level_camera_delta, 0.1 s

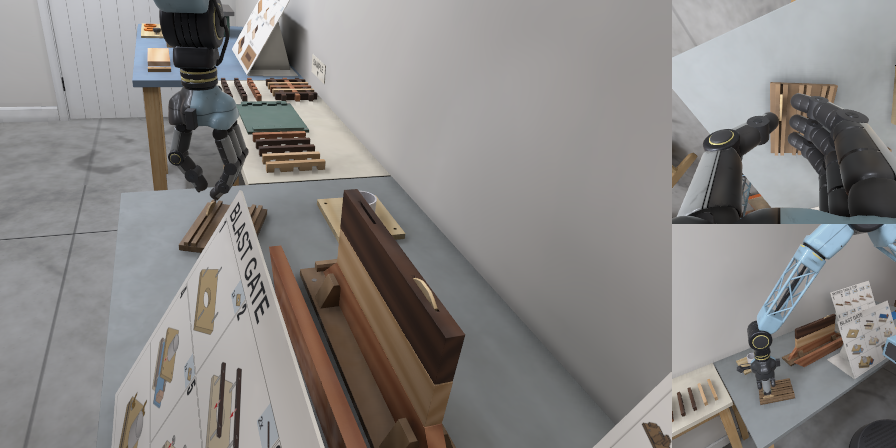R -198 425 863, 6 100 0, 99 -6 -10, 14, tips 0 -19 176, 30 17 178, 0 18 178, -30 17 178. Camera 1305, 4 50 86, 100 -8 0

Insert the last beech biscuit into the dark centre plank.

R499516501501500500501t500500500i500500500m500500500r500500500
